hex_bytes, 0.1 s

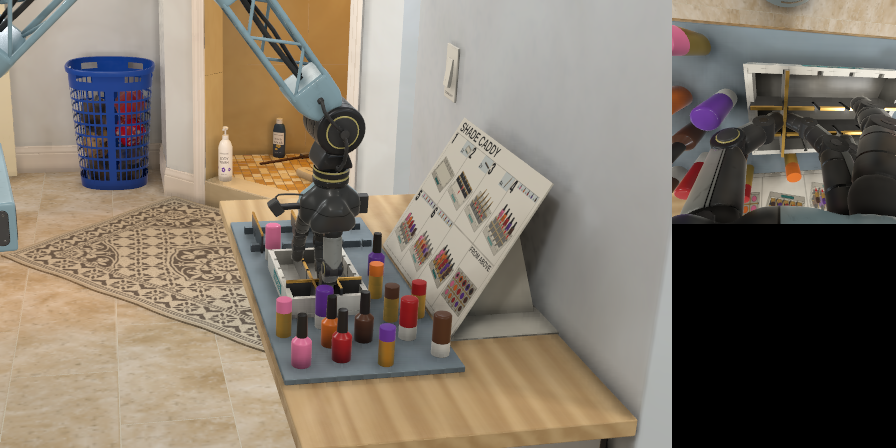R 6 675 1585, -2 99 10, -21 -10 97, 0, tips 0 -12 175, 30 95 176, 0 10 178, -30 95 176. Camera 738, 1 34 94, 100 -4 0

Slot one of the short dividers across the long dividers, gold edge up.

800800800800800800FFF80080080080080080080080E7F4800800800
